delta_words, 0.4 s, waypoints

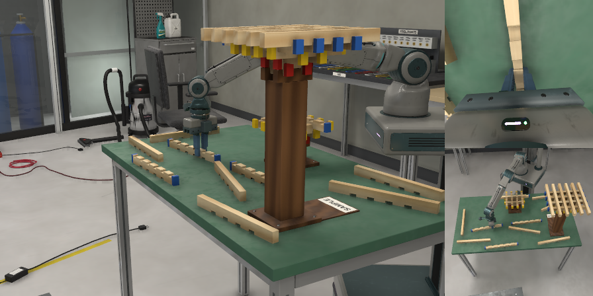R -79 494 1792, 0 100 -1, 79 1 61, 17. Base. Camera 1293, 0 26 97, 100 1 0

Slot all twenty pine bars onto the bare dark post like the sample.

R right 16 up 58 near 8 tipaway 0 close 17 B500500500
